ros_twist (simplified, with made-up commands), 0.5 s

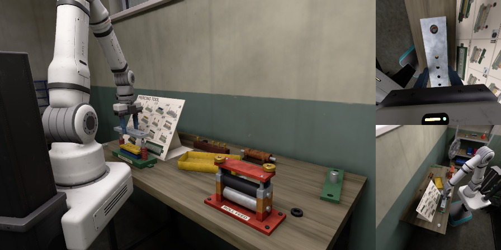R 418 4 137, -1 0 -100, 82 -57 -1, 47. Base. Camera -494 -453 402, 95 20 -25, 20 -98 -5

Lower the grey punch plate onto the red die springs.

twist: {linear: {x: 0.000, y: 0.001, z: -0.040}, angular: {x: 0.00, y: 0.00, z: 0.00}}
gripper: {position: 0.037}
cmd_vel: {linear: {x: 0.000, y: 0.000}, angular: {z: 0.000}}
